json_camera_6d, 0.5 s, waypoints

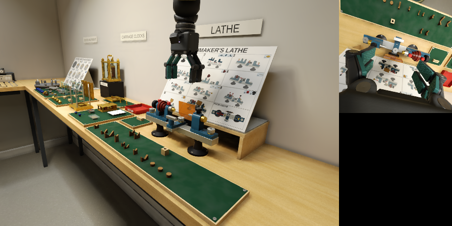R 45 -118 666, -3 96 29, -69 -23 69, 100. Base. Camera 305, 3 -96 -29
{"arm": {"position": [0.045, -0.118, 0.666], "rotation": [-0.728, 0.175, -0.663, -0.685, -0.233, 0.690], "gripper": 0.100}, "base": [0.000, 0.000, 0.000]}

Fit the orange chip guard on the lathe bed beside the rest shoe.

{"done": true}
